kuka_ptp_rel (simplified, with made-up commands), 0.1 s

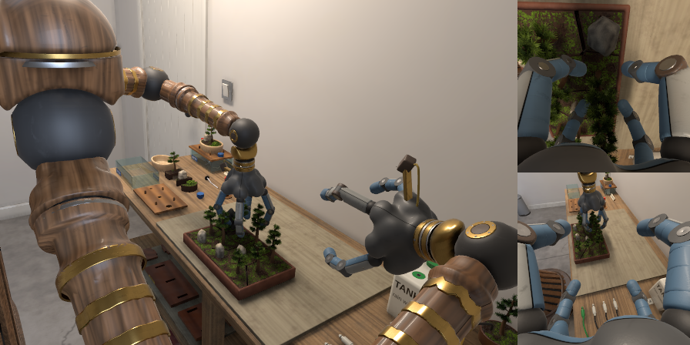R joints 97 56 -73 109 126 -85 73, 533 -395 336, 23 91 -34, 63 -41 -66, 132, tips 0 -76 179, 76 0 179, 0 76 179, -76 0 179. L joints 32 81 -103 113 74 -82 -51, 589 45 98, 6 1 -100, 70 72 4, 78, tips 0 49 179, 48 0 179, 0 -48 179, -48 0 179. Torso joints 397. Base. Camera -12 -808 690, 56 74 -38, 81 -58 6

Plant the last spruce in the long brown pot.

R: GRIP(132.5)
L: PTP_REL {A1 0.00, A2 0.09, A3 0.14, A4 0.03, A5 0.14, A6 -0.10, A7 -0.02}
L: GRIP(79.9)
